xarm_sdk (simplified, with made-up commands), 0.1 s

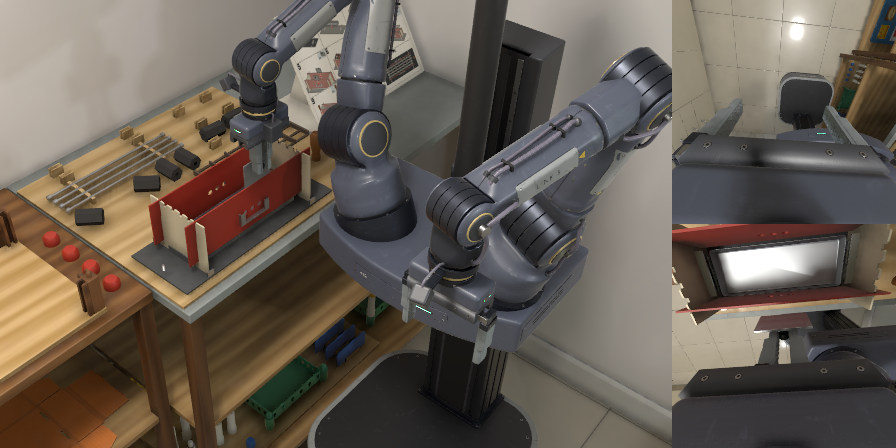R 189 -325 200, -1 -1 -100, -100 1 1, 13. L 386 222 276, 0 0 -100, 0 -100 0, 110. Base. Camera 1134 625 1178, -59 -48 -64, -64 77 2
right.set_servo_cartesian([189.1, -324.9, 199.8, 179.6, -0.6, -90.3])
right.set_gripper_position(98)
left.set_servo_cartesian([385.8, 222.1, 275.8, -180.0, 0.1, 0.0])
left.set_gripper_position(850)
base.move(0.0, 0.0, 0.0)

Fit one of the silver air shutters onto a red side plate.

right.set_servo_cartesian([193.3, -322.6, 170.8, 180.0, -0.4, -90.4])
right.set_gripper_position(1)
left.set_servo_cartesian([385.6, 222.0, 275.8, -179.9, 0.1, 0.0])
